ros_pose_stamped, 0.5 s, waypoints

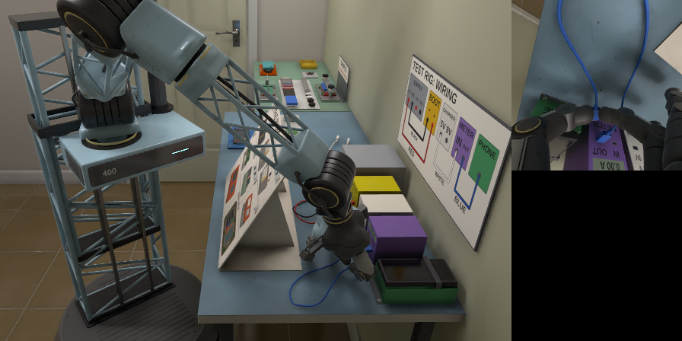R 716 269 37, -2 38 -93, -99 11 7, 5, tips 0 -16 158, 30 107 171, 0 12 161, -30 97 176. Base. Camera 1170 -339 683, -70 53 -49, 60 80 1
pose: {position: {x: 0.7164, y: 0.2692, z: 0.0369}, orientation: {x: -0.649, y: 0.736, z: 0.151, w: 0.119}}
gripper: {position: 0.0053}
thumb: {thumb_x: 0.0000, thumb_y: -0.0162, thumb_z: 0.1584}
index: {index_x: 0.0303, index_y: 0.1069, index_z: 0.1707}
middle: {middle_x: 0.0000, middle_y: 0.0124, middle_z: 0.1605}
ring: {ring_x: -0.0303, ring_y: 0.0967, ring_z: 0.1755}
base: {forward: 0.0000, left: 0.0000, turn_left: 0.000}

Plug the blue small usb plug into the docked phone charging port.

pose: {position: {x: 0.7336, y: 0.2564, z: 0.0482}, orientation: {x: -0.555, y: 0.808, z: 0.131, w: 0.148}}
gripper: {position: 0.0000}
thumb: {thumb_x: 0.0000, thumb_y: -0.0082, thumb_z: 0.1534}
index: {index_x: 0.0303, index_y: 0.0966, index_z: 0.1759}
middle: {middle_x: 0.0000, middle_y: 0.0000, middle_z: 0.1534}
ring: {ring_x: -0.0303, ring_y: 0.0941, ring_z: 0.1765}
